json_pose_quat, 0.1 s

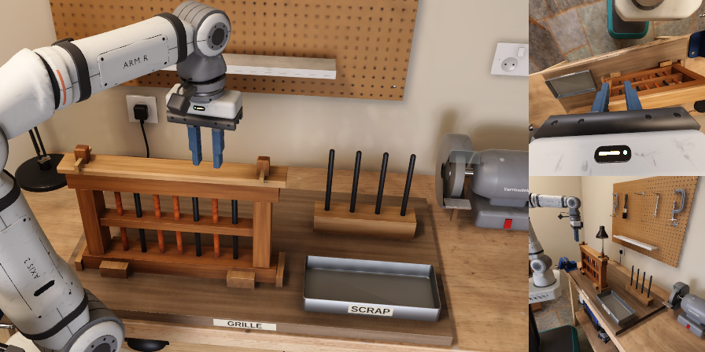R 314 -121 435, -1 -1 -100, -8 100 -1, 25. Camera -455 -477 1001, 77 26 -58, 32 -95 1
{"arm": {"position": [0.314, -0.121, 0.435], "rotation": [0.003, 0.042, -0.999, 0.003], "gripper": 0.025}}

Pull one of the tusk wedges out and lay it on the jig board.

{"arm": {"position": [0.333, -0.069, 0.427], "rotation": [-0.003, 0.055, -0.998, 0.002], "gripper": 0.024}}
